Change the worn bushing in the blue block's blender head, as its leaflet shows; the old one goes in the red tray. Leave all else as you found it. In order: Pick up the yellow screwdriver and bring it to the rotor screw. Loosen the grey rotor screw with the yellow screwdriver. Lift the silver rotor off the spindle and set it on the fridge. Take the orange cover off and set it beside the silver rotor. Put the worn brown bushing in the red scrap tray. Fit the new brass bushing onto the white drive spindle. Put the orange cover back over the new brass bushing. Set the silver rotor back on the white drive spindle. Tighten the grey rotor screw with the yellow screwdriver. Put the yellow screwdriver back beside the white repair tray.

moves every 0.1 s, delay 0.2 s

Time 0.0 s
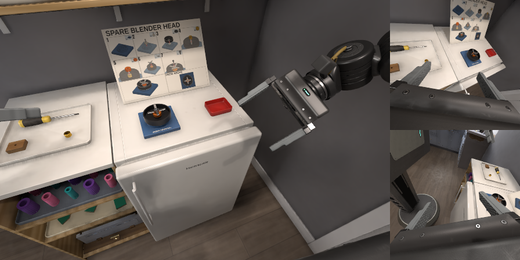C546 R533573322419551472448459575110e635570309 L404565324525558577597486479110e343543232 E487546

hold
R500497500 L500497500
R500491500e500491500 L500491500e500491500
R500482500e500482500 L500482500e500482500
R500474500e500475500 L500474500e500475500
R500473499e499475501 L500472499e500475501
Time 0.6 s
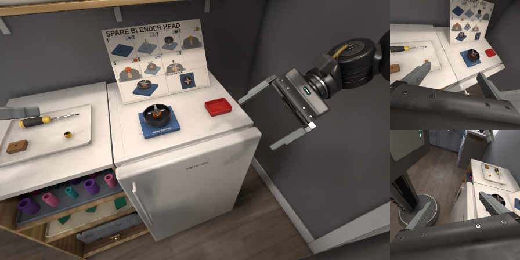C546 R533573322419551472448459575110e635569309 L404565324525558577597486479110e343543232 E487546

R500474499e499476501 L500474499e500476501
R500474500e500476500 L500475500e500475500
R500478500e500477500 L500478500e500477500
R500484500e501480498 L500484500e500480499
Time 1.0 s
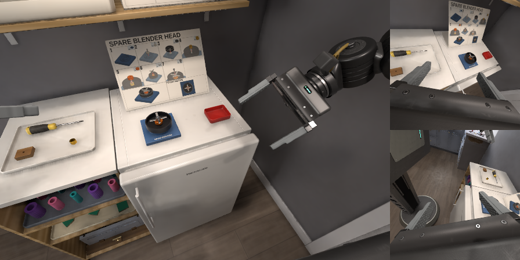C546 R533572322419551472448459575110e635569310 L404564324525558577597486479110e344543233 E487546

L500493500
hold
L500501500
hold
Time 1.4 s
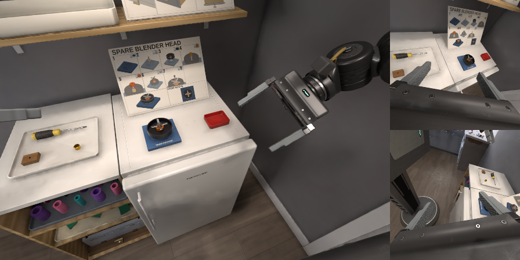C546 R533574322419551472448459575110e635570310 L404566324525558577597486479110e343544232 E487546

hold
hold
B506500498
B518500494
B534500489
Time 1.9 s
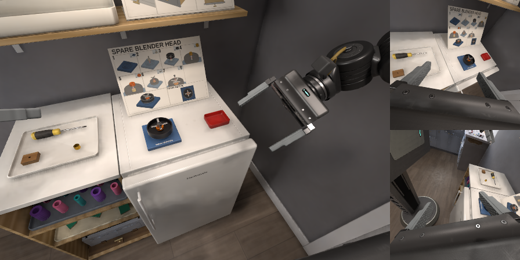C546 R533573322419551472448459575110e635570310 L404566324525558577597486479110e343544233 E487546

B547499484
B555499481
B558499481
B554499483
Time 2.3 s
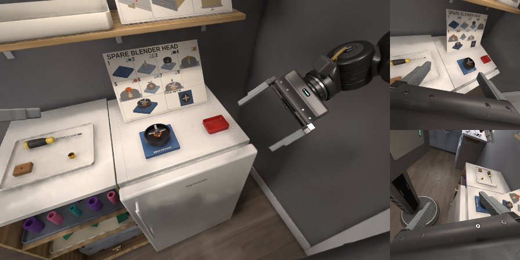C546 R533573322419551472448459575110e635570312 L404566324525558578597486479110e343544237 E487546

B545499485
B530500490
B514500497
hold
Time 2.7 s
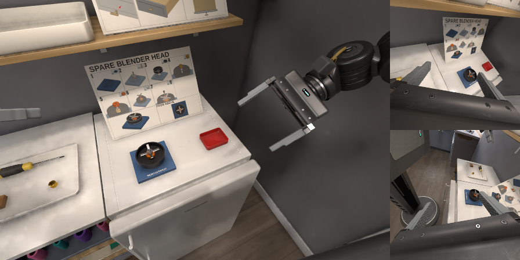C547 R533574321419551472448459575110e635570309 L404566324525559577597486479110e343543232 E487546

hold
hold
hold
hold
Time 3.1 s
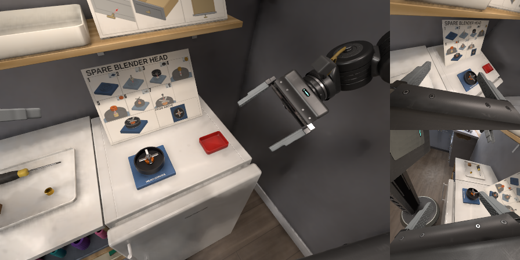C546 R533573322419551472448459575110e635570310 L404565324525558578597486479110e343544233 E487546

E509500
E532500
E563500
E586500
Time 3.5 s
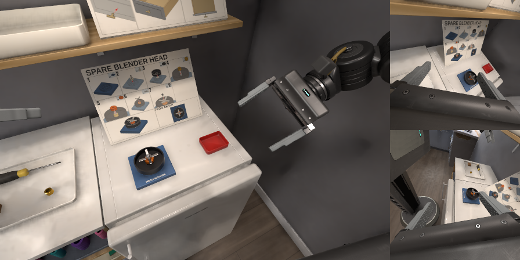C546 R534573321418551473449459576110e636570307 L406566325526558577597486478110e343543234 E488546

E590500
E569500
hold
hold
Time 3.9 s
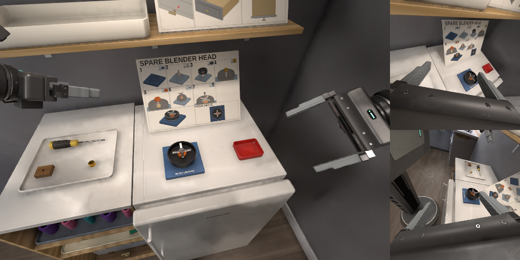C546 R562573306414551500476459588110e654570260 L441566351549558565585486448110e353543284 E506546

hold
hold
hold
hold
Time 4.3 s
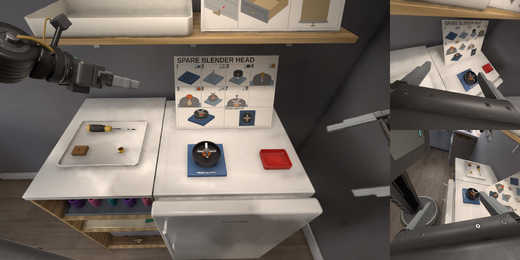C546 R569573300414551509485459590110e656570246 L453566356555558560579486441110e359544299 E512546

R499500500499501500460 L499501500500500500460
R494499502492507499460 L494510504500502502460
R488499506482515497460 L487521510500505505460
R480499510471526496463 L479533516500508508461
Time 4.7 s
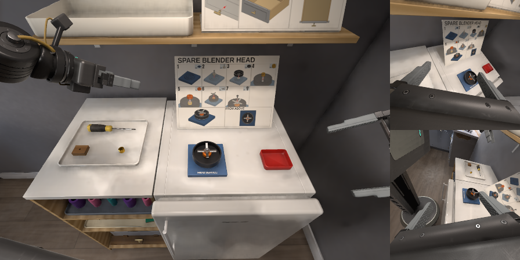C546 R569573300414551509486460591105e656570246 L453566356555558560579486440106e359544298 E512546

R474499513463535496500e491482535 L473541520500510510500
R470498514460542497500e490469536 L470545522501512511500
R471498514461544498500e488458538 L470545521501512511500
R471498514463547500500e483454540 L471545521501513511500
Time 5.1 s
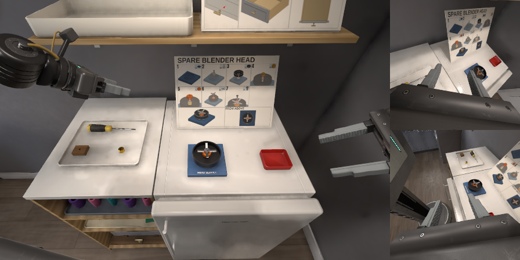C546 R560573303422561517521500598060e653564259 L445579362555565553573495432060e356550294 E512546

R472498514465548502500e479447537 L472545521501513511500
R472497515467549503500e473440536 L471545521500513511500
R472497515469551504500e467435535 L471545521500513510500
R471497514472552506500e459436533 L471545521500513510500
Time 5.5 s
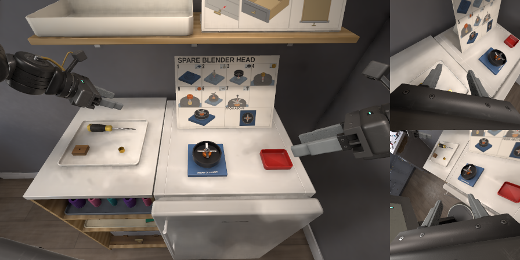C546 R549572309437573528572541556060e644543274 L433597371553572544559506420060e356554295 E512546

R471496513475554507500e452435530 L471545521501514510500
R472496513477555508500e445432523 L471545522501514509500
R472497514480556509500e439435519 L471545521500514509500
R472497514483556511500e435440512 L473541520501514508500
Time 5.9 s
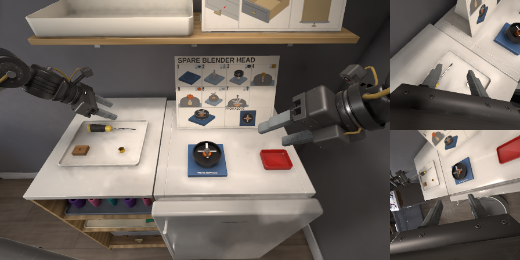C546 R537571315455581537581554479060e626518286 L421615379550579534542512410060e360558301 E512546

R472496513486557512500e430444507 L476537517501514508500
R473495513489557513500e428451502 L481529513501511506500
R474496511492557513500e428458497 L487520509501508505500
R477496510494557516500e434467494 L493510505
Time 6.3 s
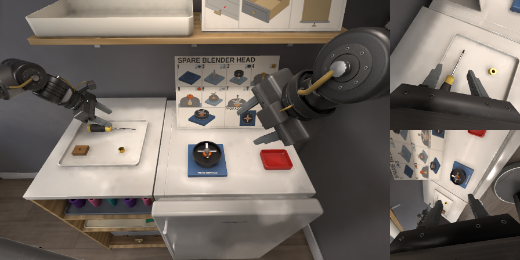C546 R526570320476586545532551420060e599495289 L411632386548584525522516404060e368561310 E512546

R480496509496554517500e445479495
R485497507498545516500e459489499
R490499504500532512500e471492497
R495499502500518507500e483493496 L501499500500500500500
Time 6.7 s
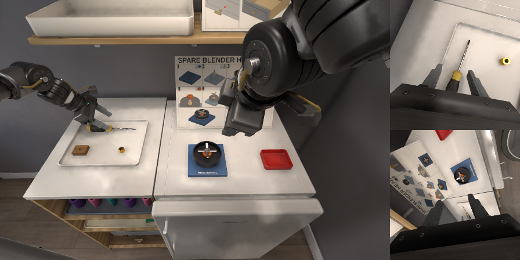C546 R517569324494587550458543420060e577486288 L409635388547585523517517403060e370561312 E512546

R498500501500507503500 L501500500
hold
R501500500 L500500500
hold
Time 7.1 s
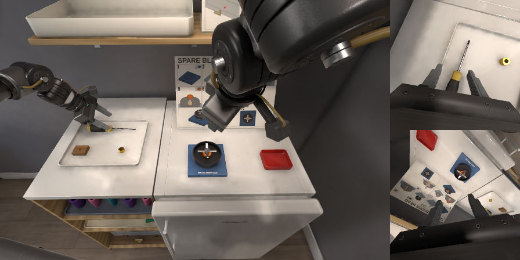C546 R515569325498586550438538432060e572484287 L409635389547585523517517403060e370561312 E512546

hold
L500503498498503500490
L500506497496507500500
L500509497495510500500
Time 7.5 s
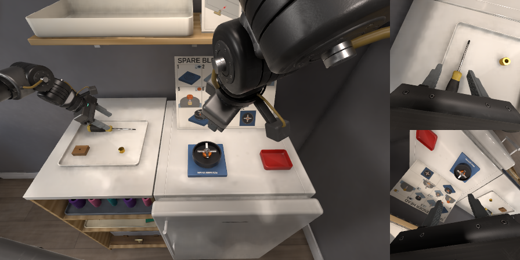C546 R515569325498586550438538432060e572484286 L408636388547585523517517403060e370561312 E512546

L500510497494510499500
L500512497493507499500
L500513497492504500500
L500514498493502500500e525501518
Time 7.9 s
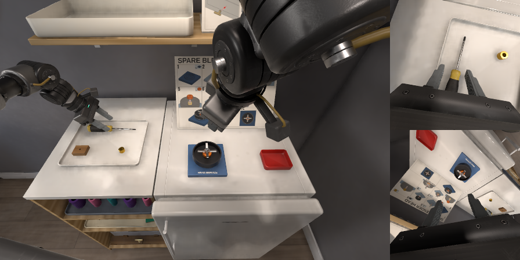C546 R515569325498586550438538432060e572484286 L408639387550586511505510401050e378561320 E512546

L501512499494501500500e523502516
L500508500e514502510
Le506502505
hold
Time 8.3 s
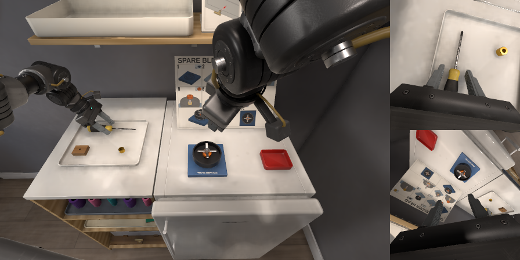C546 R515569325498586550438538432060e572484286 L408644387550587502502501400050e387562326 E512546

hold
hold
L500499500500500500460
L500500500500500500460
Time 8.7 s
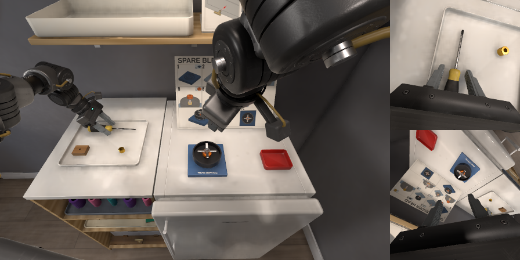C546 R515569325498586550438538431060e572484287 L408645387550587501502500400050e387562327 E512546

L500500500500500500460
L500500500500500500460
hold
hold
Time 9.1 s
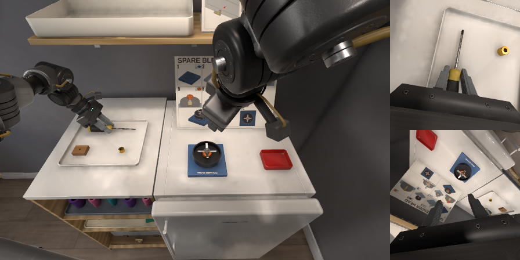C546 R515569325498586550438538432060e572484286 L408645387550587501502500400027e387562327 E512546

L501495499500497500500
L501488500501491500500
L500480498501483499500
L499474495500476497500e454493462
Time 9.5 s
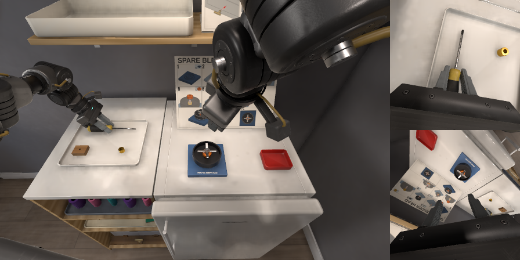C546 R515569325498586550438538431060e572484286 L408643386550587504507500400027e383562324 E512546

L502470487500472495500e450496454
L508469478499472493500e453498448
L519471473496474493500
L534476474489477491500
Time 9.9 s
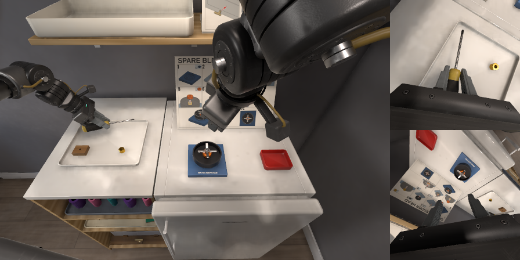C546 R515569325498586550438538432060e572485287 L409633382549584521541499409027e366561307 E512546

L547480478484481491500
L552483480481483491500
L553483480481483492500
L552483479480483493500
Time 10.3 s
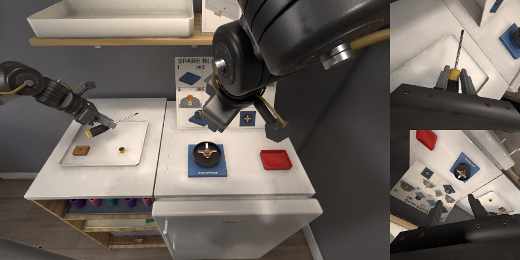C546 R515569325498586550438538432060e572485287 L425625373553582521564478426027e362561303 E512546

L552482478480483494500
L552482479480483494500e516498518
L552482480480482494500e517498519
L552483480480483495500e520497521
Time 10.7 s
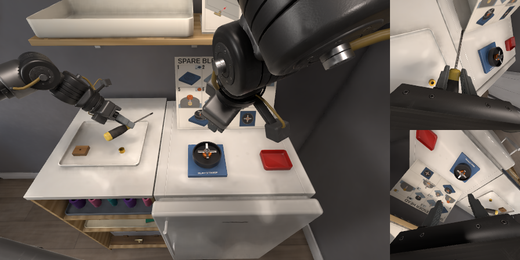C546 R515569325498586550438538432060e572485287 L446617365556582512576455452027e367560310 E512546

L552482479479483495500
L552482479479483496500
L552482479479483497500e528498523
L552482480479483498500e531494525
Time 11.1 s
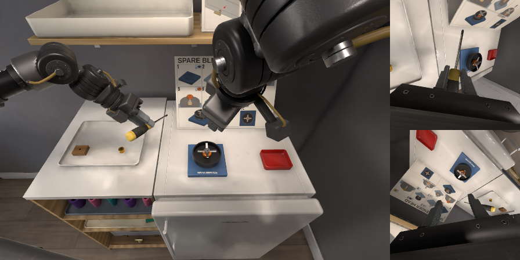C546 R515569325498586550438538432060e572484286 L466610357560580503580441485027e376560318 E512546

L552482479479483498500e532494524
L552482479479483498500
L551481479479483499500
L551482480478484499500
